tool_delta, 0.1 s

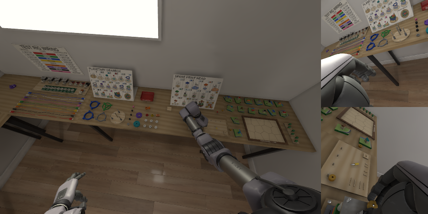R 318 857 378, 0 100 1, 90 0 -44, 10, tips 14 37 124, 22 63 125, 5 62 125, -12 43 55, -28 40 51. L -381 690 -34, 0 100 0, 47 0 -88, 96, tips 15 12 123, 26 -105 124, 5 -106 125, -16 -106 122, -40 -102 103. Base. Head -28 58. Camera 961, 0 85 53, 100 0 0

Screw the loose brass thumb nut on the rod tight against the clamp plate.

R499500500500500489490t500500500r500500500l500500500 L500500500
